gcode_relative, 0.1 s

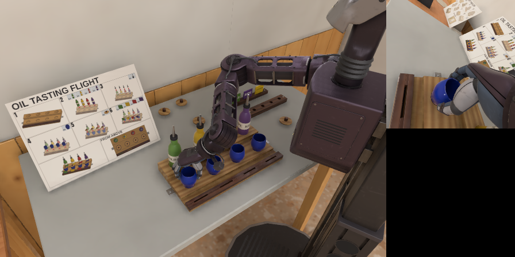R 374 186 56, 1 0 -100, 90 44 1, 45, tips 13 10 104, 20 67 105, 6 67 105, -8 36 47, -18 35 43. Base. Camera 62 672 766, 39 -64 -66, -86 -52 0

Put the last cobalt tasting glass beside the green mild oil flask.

G91 G1 X0.2 Y-0.3 Z-2.6 A0.0 B0.0 C0.0 S29.1
